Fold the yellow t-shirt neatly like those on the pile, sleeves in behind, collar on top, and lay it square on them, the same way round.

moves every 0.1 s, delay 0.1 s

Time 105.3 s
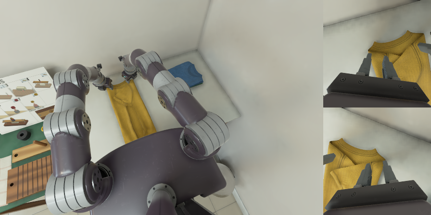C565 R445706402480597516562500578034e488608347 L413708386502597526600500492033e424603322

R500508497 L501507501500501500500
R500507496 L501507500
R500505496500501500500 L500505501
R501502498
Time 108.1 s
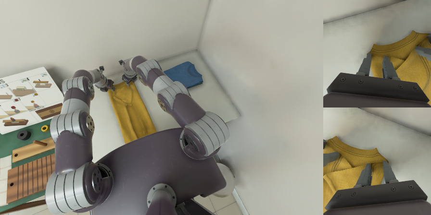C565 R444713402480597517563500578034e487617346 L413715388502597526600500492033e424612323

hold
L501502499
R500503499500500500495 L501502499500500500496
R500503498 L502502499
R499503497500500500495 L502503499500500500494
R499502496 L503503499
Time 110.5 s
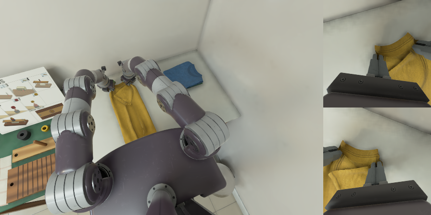C565 R442713401480597517563499578004e486617345 L416715388502596526600501492005e426611323

R501501496499498502500 L501501497499502498500
R502500496499497502500 L502499496500502497500
R502498495499497502500 L502498495500502497500
R503496495499497502500 L501496495501503497500
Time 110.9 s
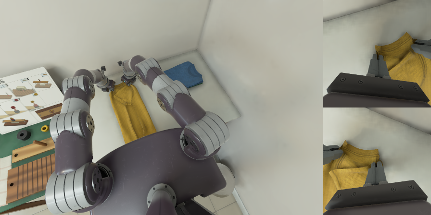C565 R442712399477596515560502580004e487614345 L417714387506596526599497489005e425610322

R503494495499496502500 L502494495501504497500
R503493495499495503500 L502492495501505497500
R503492494499495503500 L502492494502505497500
R503491493499495503500 L503492493502506497500
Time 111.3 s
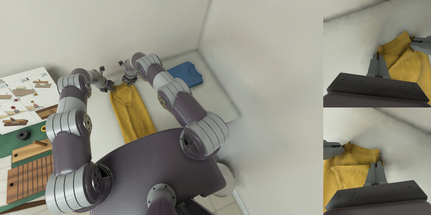C565 R444710397472595511553506584004e488609347 L417712385513595528598492481004e423607322

R503490493500494504500 L503490493502507497500
R504490493500493504500 L504489492502507497500
R505489492500492503500 L504488491502508497500
R505486490500491504500 L505487490503510497500
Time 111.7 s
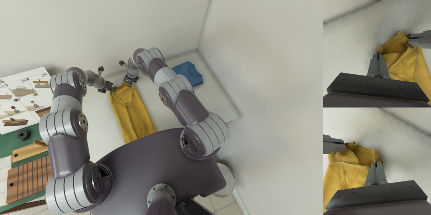C565 R445706395466594509545508589004e490603348 L419708382519594529595489472004e421602320

R505485488501489504500 L505485489503511498500
R506484487502487504500 L506484487504512498500
R507483486502486504500 L507483485505514498500
R508481485503486505500 L507482484505515499500
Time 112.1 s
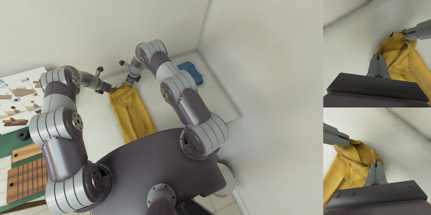C565 R447699390460591505528507596004e493594348 L421701377527591531588489455004e419594317

R508481483504485505500 L507480483505515500500
R508480482504485504500 L508480482505515500500
R509480482503485504500 L509480481506515499500
R509480481503486504500 L509480481506514499500
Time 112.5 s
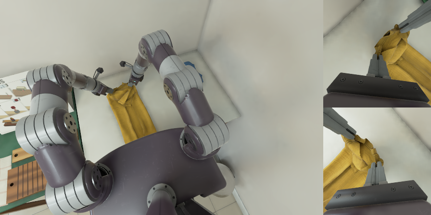C565 R450691383453588501507503600004e496584347 L424693370535588532577493436004e418586313

R509480481503488504500 L509480481505512499500
R509479480502489504500 L509479480504511499500
R509478480502490504500 L509478479503510499500
R509477479501490504500 L510477479503510499500
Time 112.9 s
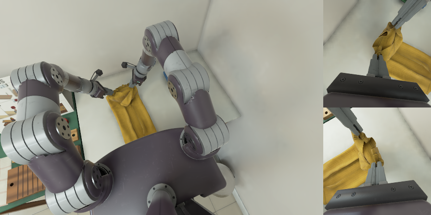C565 R454682375448585497491498600004e500575344 L427684362541585532565497424004e418577307

R509476478501491504500 L510476479503510498500
R510476478501491503500 L510476478503509498500
R510477478500492503500 L511476477503508498500
R510478478500492503500 L511477477502508498500
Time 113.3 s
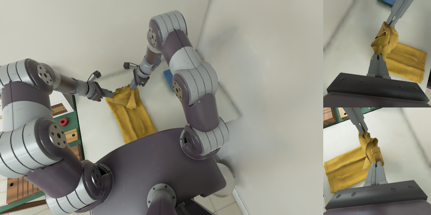C565 R458671365444582491477495597004e505565340 L432673352548582531554500416004e419568300

R511480477501492503500 L511480477502508498500
R511483477501492502500 L510484477502508499500
R510487477501492502500 L510487477502508500500
R510492478501492501500 L510491477501508500500
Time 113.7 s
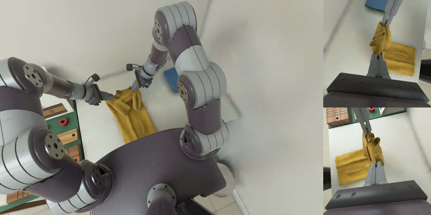C565 R462665357442581487468492594004e508558335 L435667344551581529546503411004e421561294

R510496478501492500500 L511496477501508501500
R510501478502492500500 L511502478502508501500
R510506478502492500500 L510506478501508501500
R510510477501492499500 L510509478501508502500
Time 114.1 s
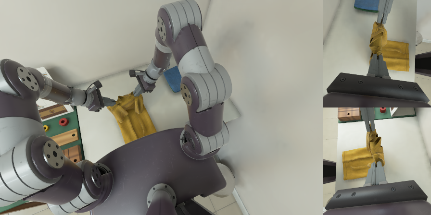C565 R466666348444581483457489590004e510556332 L440667335554581525535505406004e422559291

R510512478502492499500 L510512478501508503500
R511515478502493499500 L510515478500508503500
R510516479502493499500e497508504 L510516478500507502500
R510517479502492498500e495509505 L509517479500507502500
